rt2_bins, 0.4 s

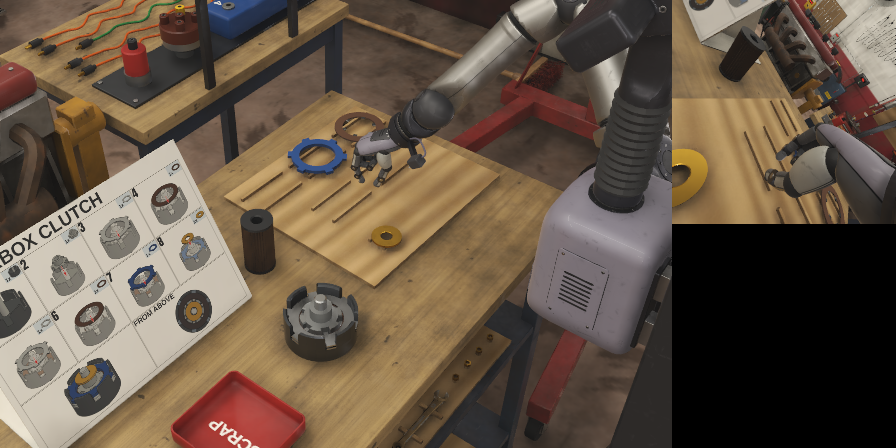R 521 -128 926, 4 1 -100, 94 33 4, 7, tips 13 26 104, 13 54 105, 5 36 62, -8 34 55. Base. Camera -187 890 1938, 45 -59 -67, -79 -61 0

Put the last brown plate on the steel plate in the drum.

0 166 63 117 129 126 124 221 128 128 128 128 128 128 128 128 128 128 128 128 128 128 128
